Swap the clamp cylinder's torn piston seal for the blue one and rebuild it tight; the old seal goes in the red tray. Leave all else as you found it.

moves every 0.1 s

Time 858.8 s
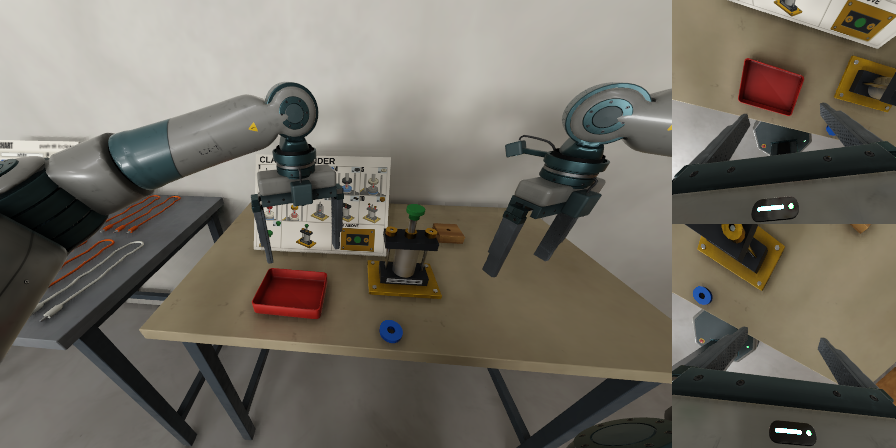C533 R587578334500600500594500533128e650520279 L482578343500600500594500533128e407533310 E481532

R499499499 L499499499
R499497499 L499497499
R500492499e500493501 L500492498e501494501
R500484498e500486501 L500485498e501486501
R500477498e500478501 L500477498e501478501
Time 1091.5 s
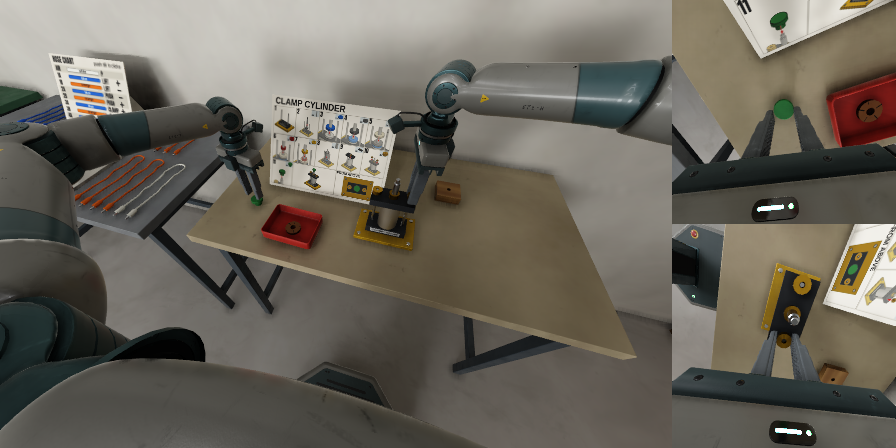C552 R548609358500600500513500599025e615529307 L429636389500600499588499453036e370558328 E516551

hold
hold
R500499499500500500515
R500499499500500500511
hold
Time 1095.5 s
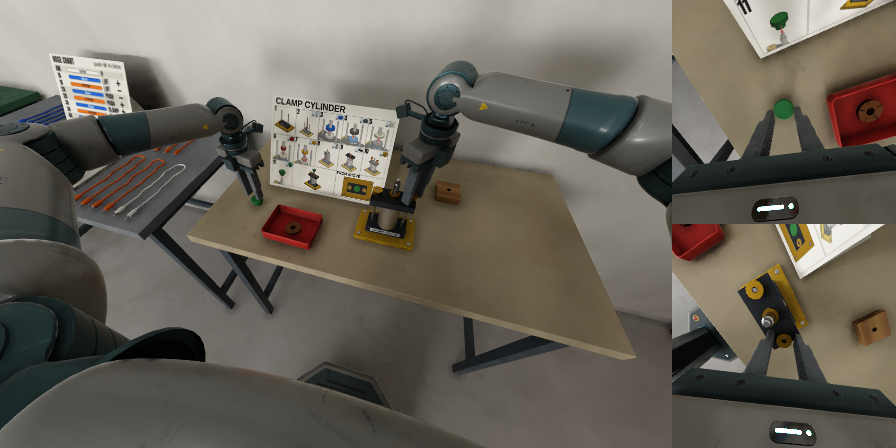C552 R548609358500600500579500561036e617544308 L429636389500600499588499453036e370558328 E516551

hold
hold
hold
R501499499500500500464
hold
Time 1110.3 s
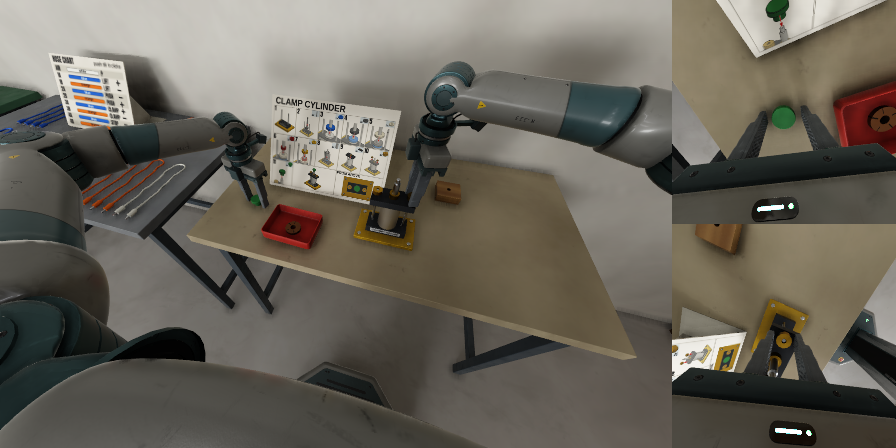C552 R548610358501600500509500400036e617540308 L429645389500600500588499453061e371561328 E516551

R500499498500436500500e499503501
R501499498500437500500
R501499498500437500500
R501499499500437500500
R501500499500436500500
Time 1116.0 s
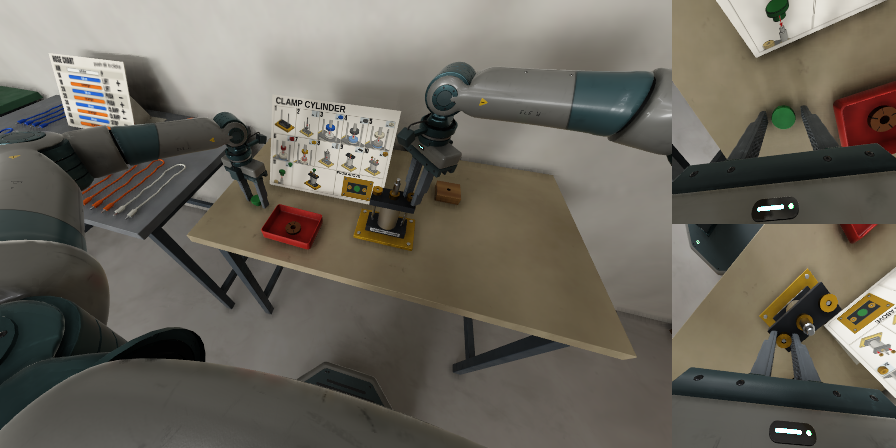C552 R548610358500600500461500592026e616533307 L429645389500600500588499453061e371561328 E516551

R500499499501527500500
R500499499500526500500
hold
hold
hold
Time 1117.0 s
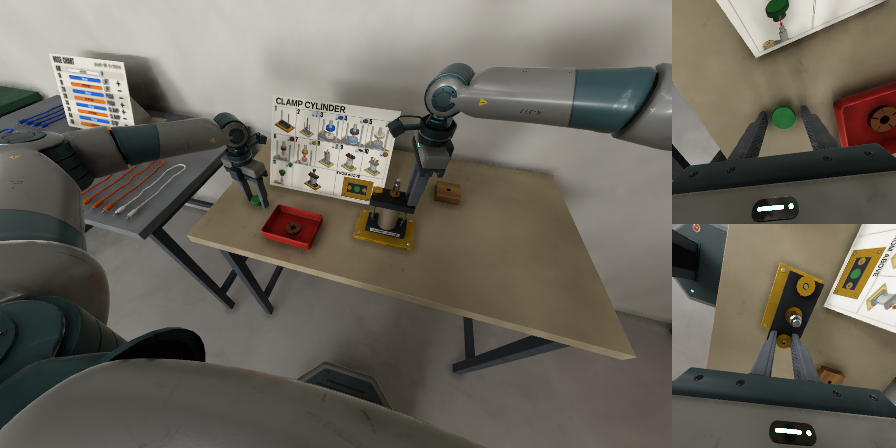C552 R548610358500600500509500600026e616531307 L429646389500600500588499453061e371561328 E516551

hold
hold
hold
R501499499501501500514 L501498498500500500460
R501499499501501500511 L501498498500500500460
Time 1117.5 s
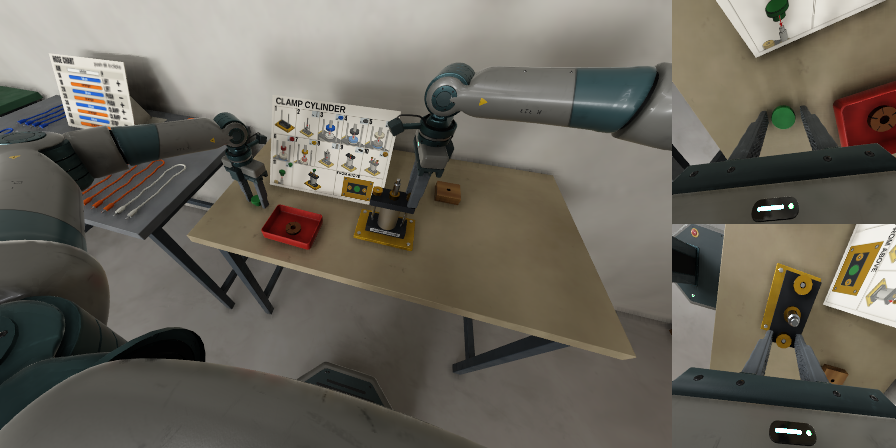C552 R548610358500600500511500599040e616531307 L429646389500600500588499453059e371561328 E516551

L500498499500500500460
L500499499500500500490
L500499499500500500490
L501499499500500500490
R502494497 L503492498
R504483496 L508479497
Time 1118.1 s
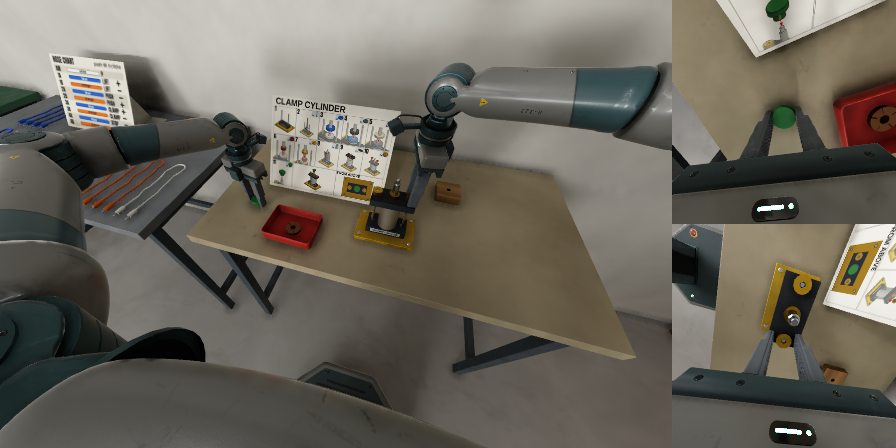C552 R548610358500600500512500599036e616531307 L429645389501600499588499453039e371561328 E516551

R511474492 L519469494501502500500
R522472485 L535465489500504500500
R534474478 L548467485500506501500
R542477474 L555468484500507501500
R547479472 L558470484500507500500
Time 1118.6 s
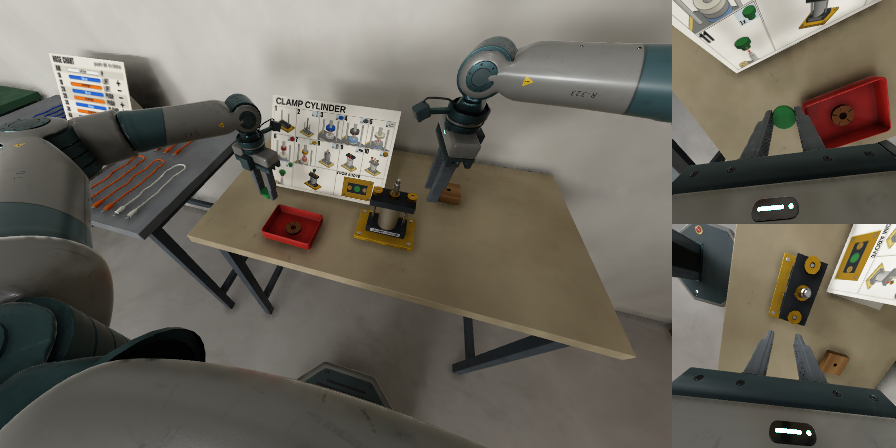C552 R559599352500600501512499599036e625525298 L445632385500600500585500447039e377557334 E516551

R547480471 L558470484499507500500
R547481471 L557470484499507500500
R547480471499500500500 L557469483500507500500e539485524
R546481471e530496460 L557470483500507500500
R544481472e526496462 L557470483500507500500
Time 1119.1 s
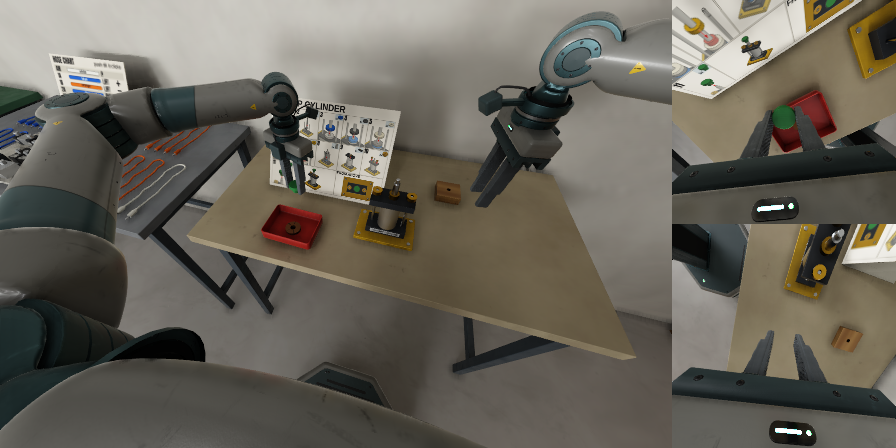C552 R579590340500600500512500599036e641523280 L470619379500600500579500438039e392552344 E516551

R537484476e521497467 L558470484500507499500
R529488481 L557470484500507499500
R518492488 L557470484500507499500
L556470484500507500500
L556470484500507500500
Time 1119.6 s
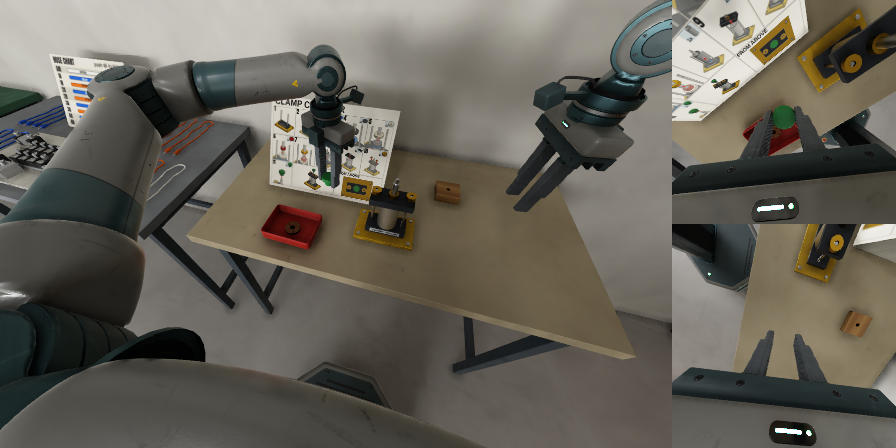C551 R591585333499600500512500599036e648522269 L495606372500600500572500430039e413545352 E516551

L556471484500507500500
L556471484500506500500
L557470483500506499500
L556470483500507499500
L554471484500507499500e554480498
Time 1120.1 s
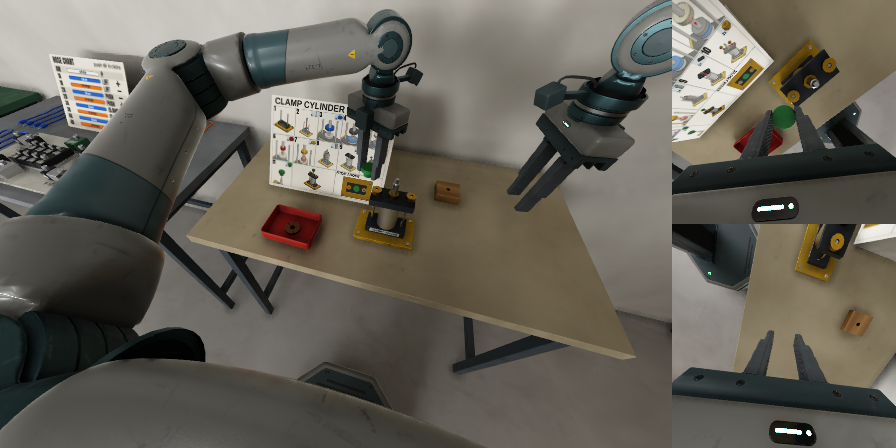C551 R591585333500600500512500599036e648522269 L521593366500600500564500423039e437537356 E516551

L547478486500506500500
L537489489500505500500
L524502492
R498499499 L511511496
L503513498
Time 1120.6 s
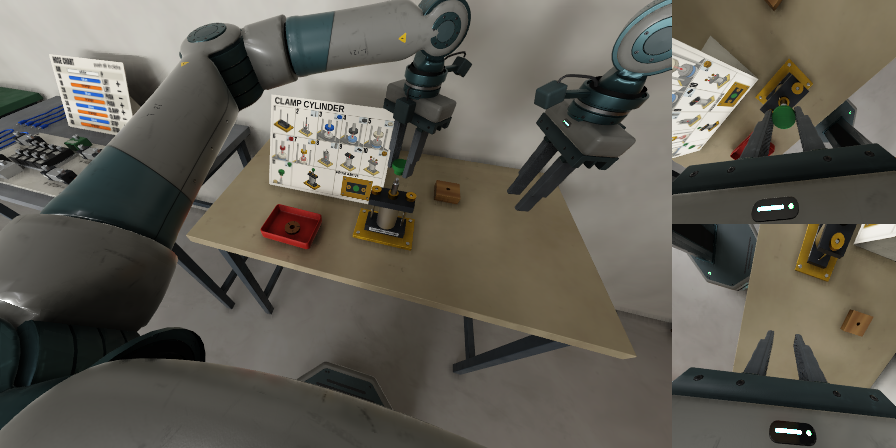C551 R591585333500600500512500599036e647522270 L536589362499600499559500419038e452533355 E516551

L499508499
hold
hold
hold
hold
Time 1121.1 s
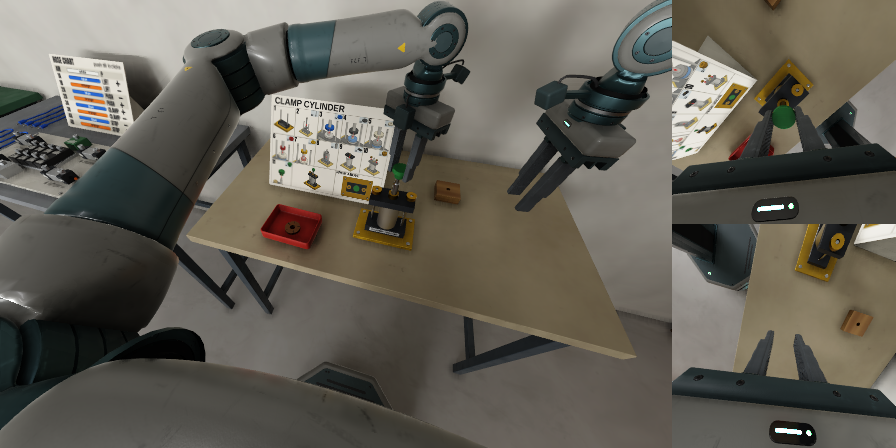C551 R591585333500600500512500599036e647522269 L537591361500600499559500419038e453535355 E516551

hold
R497499500 L496499500
R496498500
L496500499
hold
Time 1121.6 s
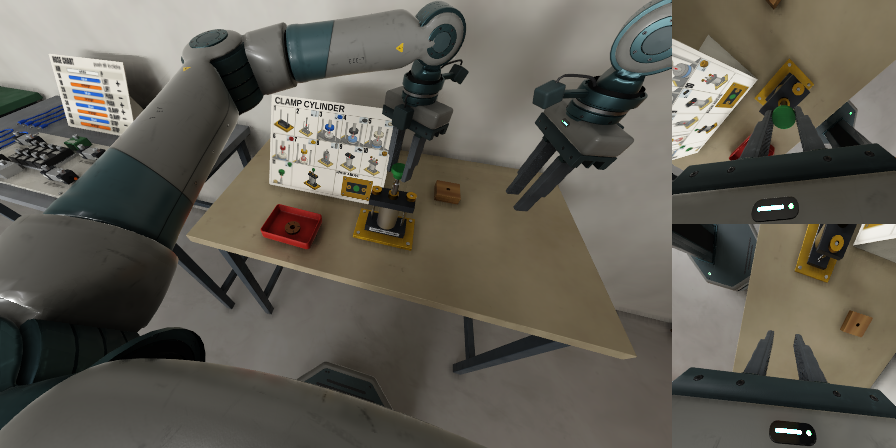C551 R591585333500600500512500599036e647522270 L536591362500600499559500419038e452535355 E516551

hold
R499499499
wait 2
L499499500
L499500500
hold
L499502499
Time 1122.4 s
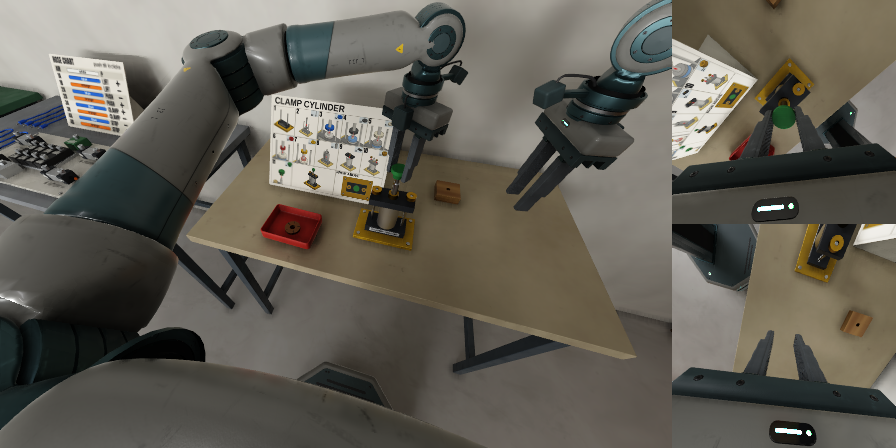C551 R591585333500600500512500599036e647522270 L536592362500600499559500419038e452535355 E516551

L499503499
L499505499
L499505499
L499505499
hold
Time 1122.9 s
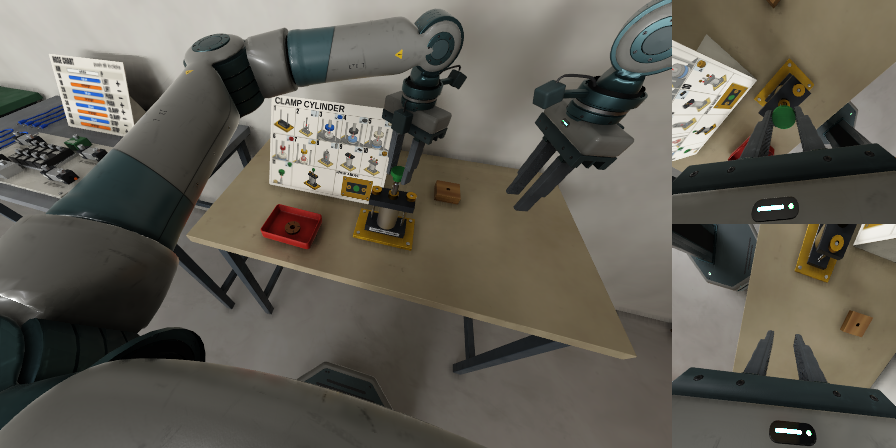C551 R591585333500600500512500599036e647522270 L536594362500600499559500419038e452536355 E516551

hold
hold
L498502499
L498504499
L498507499
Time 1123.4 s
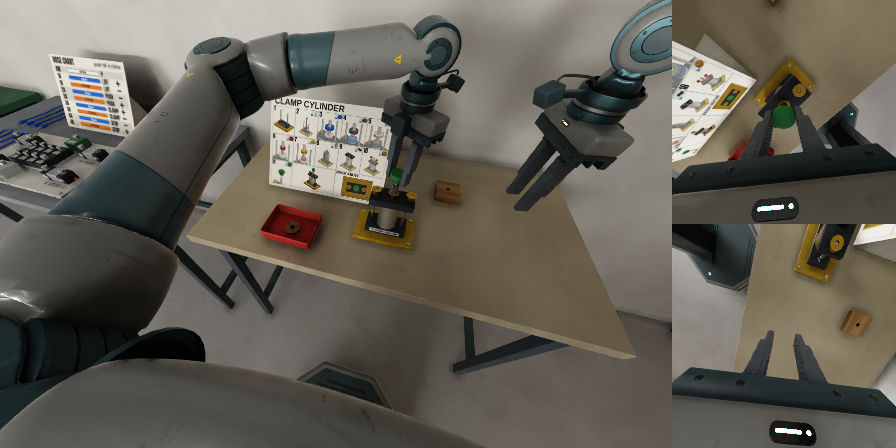C551 R591585333500600500512500599036e647522270 L536595362500600499559500419038e452537355 E516551

L499507499
hold
hold
hold
hold
L498500500
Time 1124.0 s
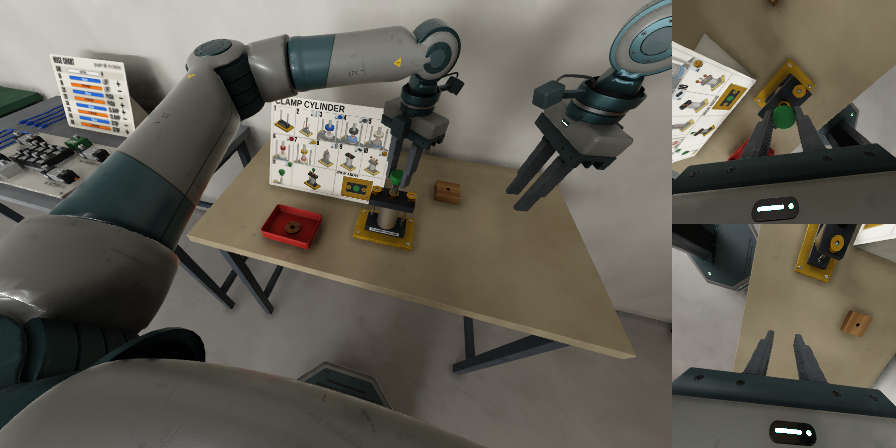C551 R591585333500600500512500599036e647522270 L536596362500600500559500419038e452538356 E516551

L498497500
L498494500
L499491499
L499490498501500500500
hold
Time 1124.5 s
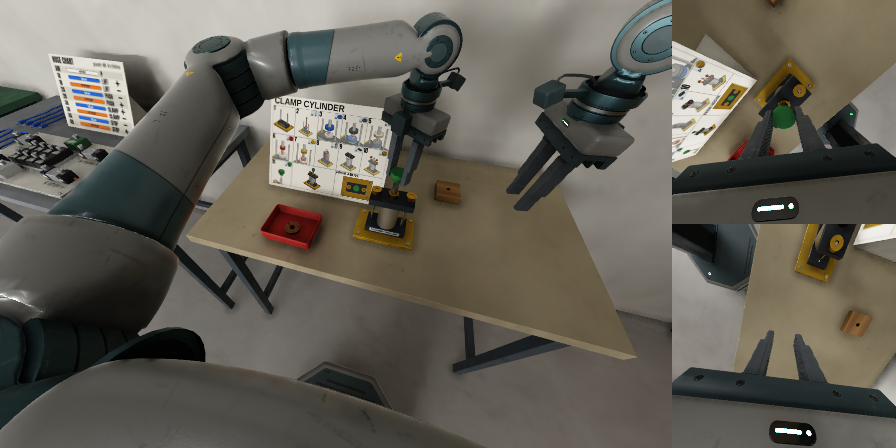C552 R591585333500600500512500599036e647522270 L536594362500600500559500419038e452537355 E516551

hold
L498498499
hold
hold
L499502499
L499506499
